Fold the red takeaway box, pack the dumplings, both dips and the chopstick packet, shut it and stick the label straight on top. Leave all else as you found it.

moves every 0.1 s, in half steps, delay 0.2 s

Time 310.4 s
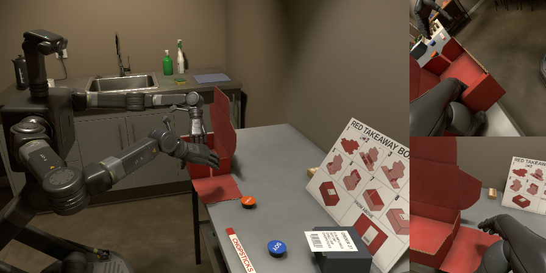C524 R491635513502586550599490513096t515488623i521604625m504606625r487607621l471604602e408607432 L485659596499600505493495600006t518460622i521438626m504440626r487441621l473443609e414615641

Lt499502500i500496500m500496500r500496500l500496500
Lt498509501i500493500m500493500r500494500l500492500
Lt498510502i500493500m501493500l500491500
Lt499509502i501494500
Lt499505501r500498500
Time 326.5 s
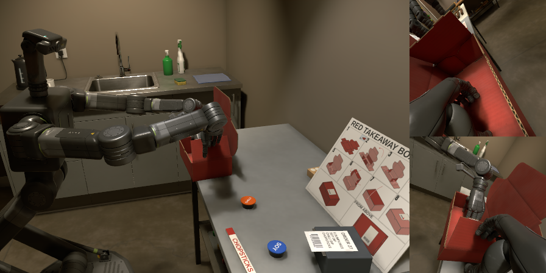C524 R497630531491598520505481598058t515511625i521583625m504586625r488588621l472590609e434595469 L490660577500600499465501594062t515493624i520414625m504416625r487415621l473412609e416617635

R500536527532490491500e494546495
R501538525534492493500t499500500m500499500r500499500l500501499
R501540523535494494500t500501500r500499500
R501536520529496494500i500503500
R499522513517498496500
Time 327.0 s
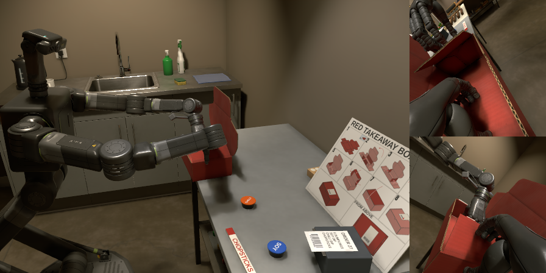C524 R498638537496590543495457590062t515508624i521585625m504586625r488587621l473587610e433607468 L490660577500600499465501594062t515493624i520414625m504416624r487415621l473412609e416618635

Rl499502499
Ri500499500
hold
Rl499504499
R496500502i500499500 L492522503 B501500501
R492500500m500501501l500503499 L489522503 B503498502
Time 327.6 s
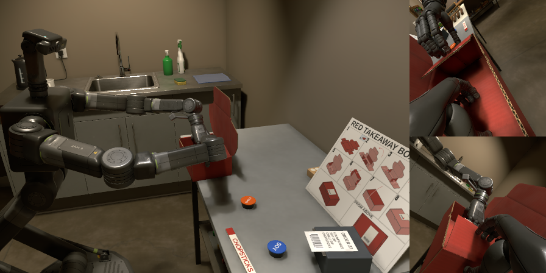C524 R498640539497586550494450586062t515508624i521586625m504585625r488586621l473585610e433611468 L490660577500600499465501594062t515493624i520414625m504416624r487415621l473412609e416618635

R484500499l500502499 L482522502501502501500 B506497503
R481500497500502500500m500502501 L477522501501504501500 B508496505
R476500494l500499500 L474522498 B511495506
R471500496500502500500 L470522500500504503500 B512494507
R470498494500504500500 L469522499500504503500 B513493507
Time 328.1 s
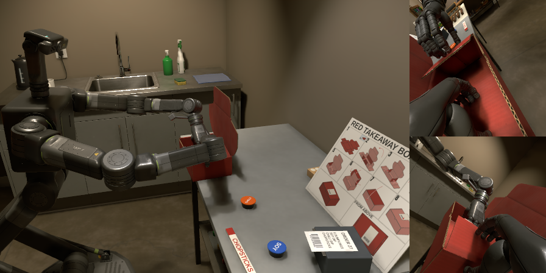C524 R498640539497587550494450586062t515509624i521586625m504586626r488586621l472590609e435613463 L490660577501600499465501594062t515492624i520414625m504415625r487415621l473412609e417618637

R469500496m501500500 L469522499501504501500 B513493508
R467498494500504500500e483496460 L467522497501504501500 B514493508
R470500494m500500499 L470522497 B513494507
R474500496499502501500 L473522500500504503500 B511495506
R479500497m500499500 L477522501 B508496505
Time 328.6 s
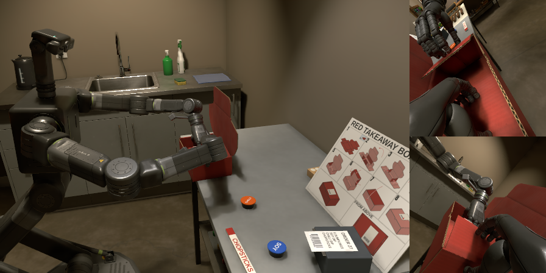C524 R498640539497586550494450586062t515509624i521586625m504586626r488586621l472588609e440613453 L490660577501600499465501594063t515493624i520415625m504416625r487415621l473412609e419620640

R483498498500502500500m500499500 L482522502 B506497504
L486522503 B504498502
hold
R497500503
Rm500499500
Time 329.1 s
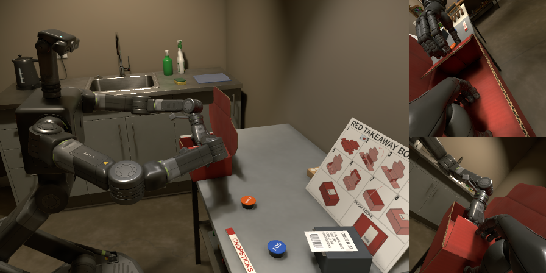C524 R498640539497586550494449586062t515509624i521586625m504586625r488586621l472588609e442613450 L490660577500600499465501594063t515493624i521415625m504416624r487415621l473412609e420621642

hold
hold
R499506504490494499500t500501500i500499500r500498500l500498500 L499498501500500500500
R500512506481490497500t500506500i500496500m500498500r500496500l500497500
R499516507476486497500t501513499i500493500m500496500
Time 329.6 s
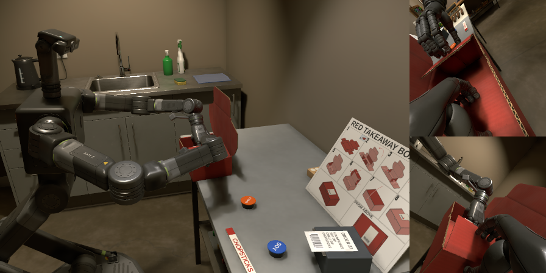C524 R498641539496587549493451587062t515509624i521586625m504586625r488586621l473587609e442613450 L490660577500600499465501594062t515492624i520414625m504415625r487415621l473412609e420621642

R496518507474488498500t501520498i500489500m500494500r500496500l500496500
R495520506473492497500t501519497i500489499m500493499r500495500l500496500
R496524504474496496500t500509499i500495500m500496500 L497500500i500499500
R497526503474498496500t500506499i500493499m500494500r500493500l500493500 L499500501
R497528503474498496500t500498501i500495500r500492500l500492500
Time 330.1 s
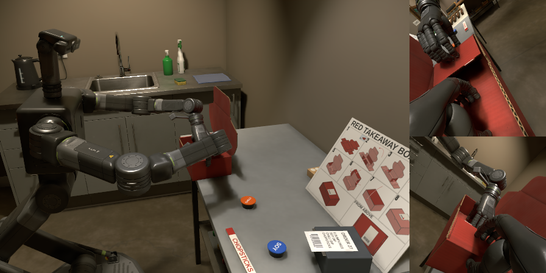C524 R498645539495595531485468594038t516525623i521577625m504580625r488580621l473582609e446608456 L490660577500600499465501594061t515492624i521416625m504415625r487415621l473412609e420621642

R497526503479500497500t500499501 Lt500500501
R497526500483500498500i500499500m500499500r500497500 Lt500500501
R500522497486500498500t500503500i500497500m500497500r500499500l500497500
R500520494487500496500i500497500l500497500e505488507
R500512494491500498500t500503499i500496500m500497500l500497500
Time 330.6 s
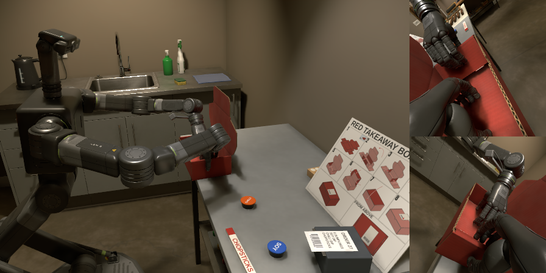C524 R498651539497599515483485597034t515525624i521573625m504575625r488573621l472573609e448606460 L490660577500600499465501594061t515491625i521415625m504415625r487415621l473412609e420621642

R501506493493500499500t500503499i500496499m500497500l500497500
R501500493t500504499i500496499m500497500
R501498493496502499500t500504500i500495500m500497500
R500498492496502499500t500504500i500495500m500497500r500499500l500499500
R501498493t500505499i500494499m500496499l500498500 Lt499503499
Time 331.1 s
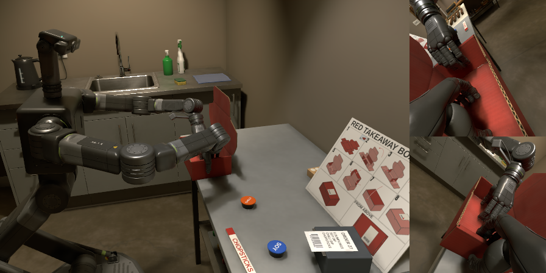C524 R498653538498600508483492598025t515530623i521570625m504571625r488572621l472569609e449604460 L491660577500600499465501594059t515490625i521415625m504415625r487415621l473412609e420621642

R500498494500500500500t501507498i500493498m500495499r500499500l500497500
R498496496503500500500t501508498i500493498m500495499r500499500l500497500
R498494496506500500500t501509498i500493499r500498500l500499500 Lt499503500
R500492497504500501500t501510497i500493499m500496499l501499500
R499488499496500499500t501512496i500492498m500495499r500498500l501498500 Lm500500501
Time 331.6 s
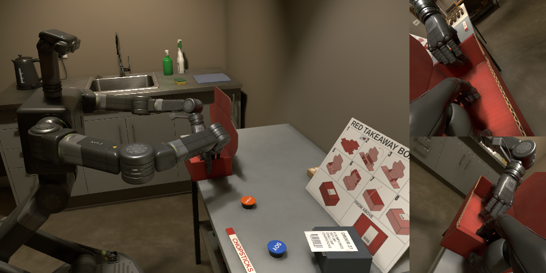C524 R499653536499600508483492598020t516533623i521567625m504568625r488571621l472567609e448604459 L491660577500600499465501594061t515491624i521415625m504415625r487415621l473412609e420621642

R497484503486500498500t501513496i499490498m500494499r500498500 Lt500501500i500501500
R497480506477500495500t501514495i499490497 Lt500499500m500501501
R497480506474500496500t501516495i499489497m500494498r500498500 Lt501499500
R497484503t501518494i500489497m500493498l499499500
R499490501493500499500t502519493i500488497r500498499l500498499
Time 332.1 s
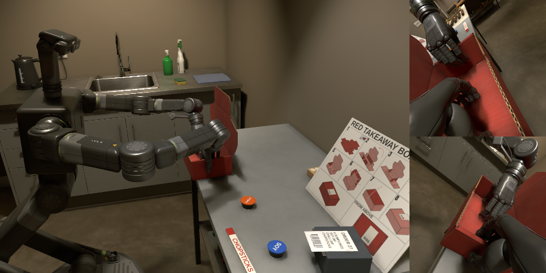C524 R499650536501600496483504598018t516533623i521566625m504567625r488568622l473565610e450600462 L491659577501600498465502594062t514492624i521415625m504414625r487415621l473412609e420621642

Rt502520493i500487497m500492498r500497499 Lt500499500
Rt502521492i499486496
Rt502523491i499485495m500491497r500498500
Rt502525490m501490497 Lm499501501
hold
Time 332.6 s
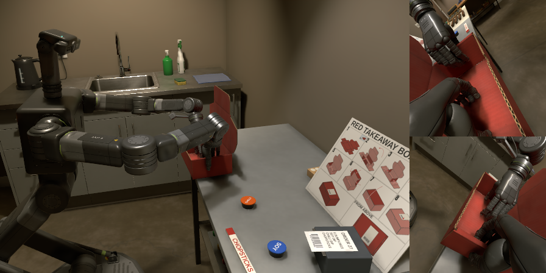C524 R499650536501600494483507598018t515533624i521565625m504567626r488567621l473564609e450599463 L491659577501600498465502594061t515492624i521415625m504415625r487415621l473412609e420621642

Rt503527489i500484495r500497499
Rt503528488i500483495l499500500
Rt503528487i499483494m500489496 Li501500501
Lm500501501
R499492499 L497512503
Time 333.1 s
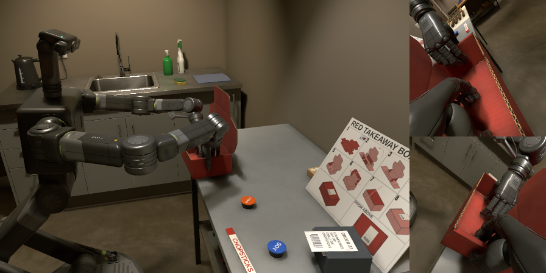C524 R499650536501600494483506598017t516534624i521565625m504567626r488567621l472564609e450599463 L491659577501600498465502594061t515491624i521415626m504415625r487415621l473412609e420621642

R499486499 L496518502
R497484500
L494520503
R499490501t503528487i500482494m500489496l501499500 Li500499499
Lm499500500
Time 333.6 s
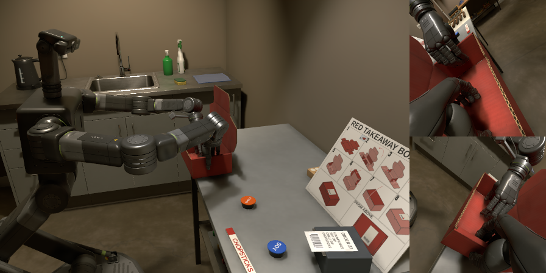C524 R499649536501600493483507598014t515535623i520564625m504565625r488566621l472564609e450598463 L491658577502600497465504594060t515491624i521416626m504416626r487415621l473412609e420621642

hold
hold
Rt503528487m501491497r500498500 Li500498501
Lm499499502
hold
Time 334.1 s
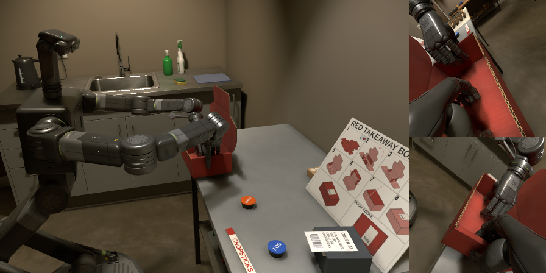C524 R499649536501600493483507598008t516537623i521560625m504562625r488564621l473564609e450598463 L491658576502600496465504594060t515491624i521416625m504416625r487415621l473412609e419621642

Rt503527487i499486495m500492497r500498500 Li500497501m499498502
hold
Rt503526487r500498500 Lm499497501
Rt503527486i499487495m500493497r500498500 L496508502i500496500
L500478494507498504500m499497501
L504444487506494503500i500496500m500497501
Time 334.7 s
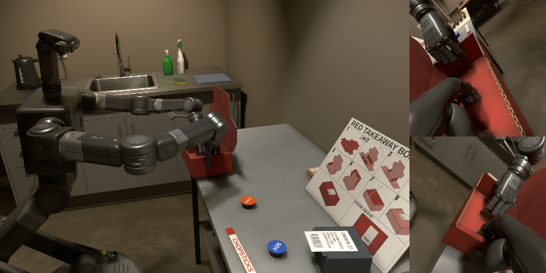C524 R499649535501600493483507598004t516539623i521557624m504559624r488562621l473563609e450598463 L491658577501600497465504594060t515491624i521416626m504416625r487415621l473412609e420621642

Rt503527487r500497499 L505412480503490500500i500499500
R497504497500500500500 L499396477499486499500i500501500m501501499e514446497
R497512494506498500500 L495390476496478496500i500502500
R501522493511494502500 L493396475493470496500
R502528491516492503500 L492416476491466495500
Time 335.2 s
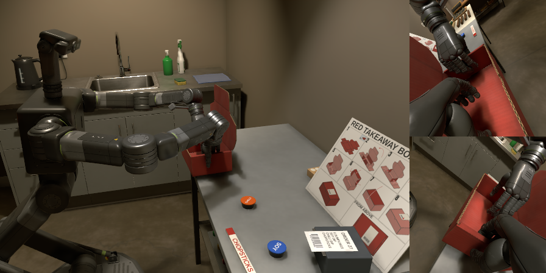C524 R499648536501600494483506598004t516540622i521558625m504560624r487561621l473563609e450598463 L492642573501600498458502591062t515491624i521414626m504414626r487415621l473412609e423611642

R504528493517492505500 L489438474490466493500
R502524491523494505500 L483450471490464491500
R501522490529494507500 L477460466491462489500
R502530486533496508500t501525487i499484494 L477468463491460489500
R502536483534496510500e491548495 L480474463491460489500
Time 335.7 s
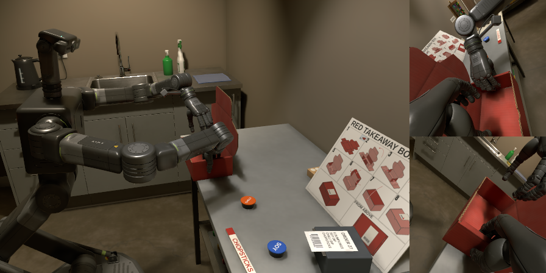C524 R500653535497599513477486596003t517541622i521559625m504560624r487561621l473563609e448607461 L488623565510599491432513572061t515491624i521415626m504415625r487415621l473412609e422605644

R502542483532496510500t502523489m500491497 L481478464491460489500
R502542486523498507500 L480480466491460489500
R500540492512500505500 L480480466491460489500
L485482472491468492500
L492490485496482496500
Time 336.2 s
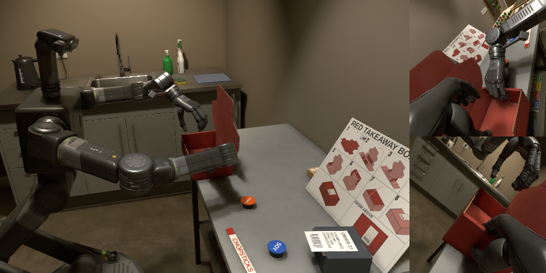C524 R500654533492593537475462589002t517545620i522562626m503562625r487563621l473566609e447614460 L484618557522597489415524547061t515491624i521415626m504415625r487415621l473412609e423603642

hold
hold
hold
hold
hold
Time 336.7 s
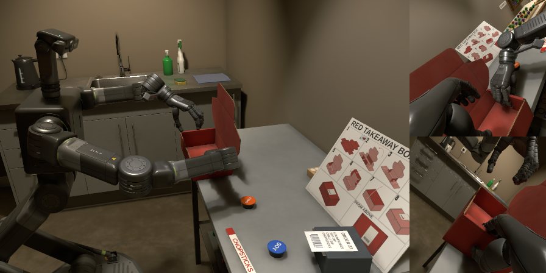C524 R500655533491592538475461588002t517545620i522562626m503562626r487563621l473566609e447615460 L482616554526596489411528537061t515491624i521415626m504415625r487415621l473412609e425603640

L507500501
L509500502
hold
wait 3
R497534500494500503500 L499500507
R499520499496500504500 L479496541500498503500e480492534
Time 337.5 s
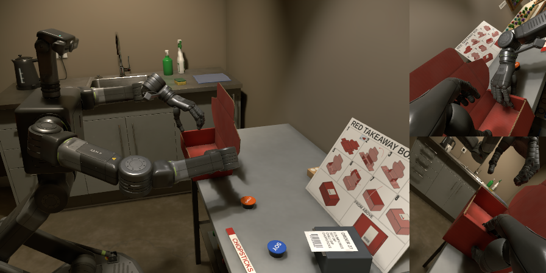C524 R500655533491592539475461588002t517545620i522562626m503562626r487563621l473566609e447615460 L483616554526596489411528537061t515491624i521415626m504415625r487415621l473412609e425603640

R501504499499500504500 L458494578502494507500e459488566
R505492494 L446488605502492507500
R512484490500502503500 L440488608502492507500
R522484479501504501500 L439486606503492508500
R528488472500506500500m501491496r500498500 L437488605503492508500
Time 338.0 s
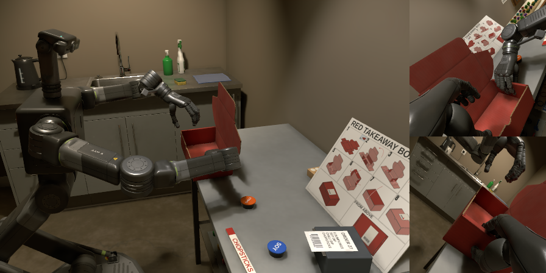C524 R501654532489592538475460588003t517544621i522562626m503561626r487562621l473564609e447614461 L476615569523597491409524533061t515491624i521415626m504415625r487415621l473412609e415601654

R534494469500506500500 L437488605503492508500
R531496474499506499500 L442490599503492508500
R519500488487504496500 L462492566e442490540
R507502504473502491500r501497499
R498504514463500490500
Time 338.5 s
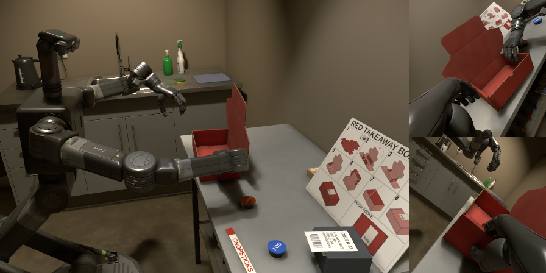C524 R509652526491592538479461590002t518544621i522562626m504561626r487561622l473564609e449612465 L462613595517598495406518527061t515491624i521415626m504415625r487415621l473412609e396600670

R497504516461500489500e508462510
R495502514460500491500e508460515
R495500512463500490500e509462517
R495502509474500493500
Rt500523488m501492497r500499500
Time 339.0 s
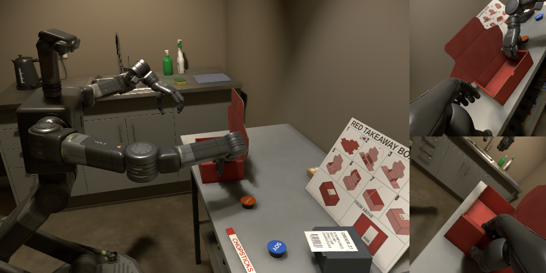C524 R509653528499600505477495597003t518543622i522562626m504561625r488560621l473564609e451603467 L461613596516599495405517527061t515491624i521415626m504415625r487415621l473412609e396599670

hold
hold
hold
Rt500524487i498482493m500493497
hold
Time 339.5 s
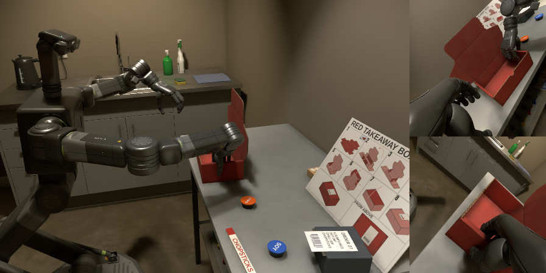C524 R509653528500600500477500597003t518543622i522562626m504560625r488560621l473564609e451602468 L461613596516599495405517527061t515491624i521415626m504415625r487415621l473412609e396599670

L496498499
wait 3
R499498499
hold
hold
R497498500
hold
